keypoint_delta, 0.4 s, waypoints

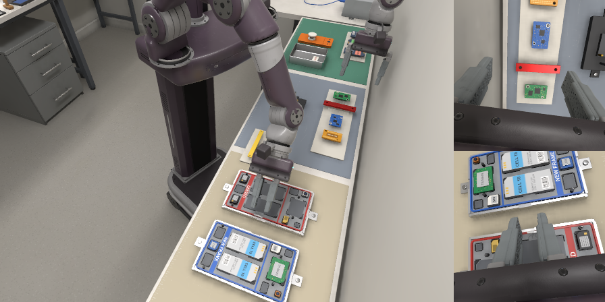R 82 635 402, -25 72 -65, -93 1 37, 23. L 406 537 799, -11 97 -23, -88 2 48, 94. Camera 1550, 0 74 67, 100 0 0

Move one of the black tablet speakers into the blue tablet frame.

R468505597499505505499505505 L500500500500500500500500500
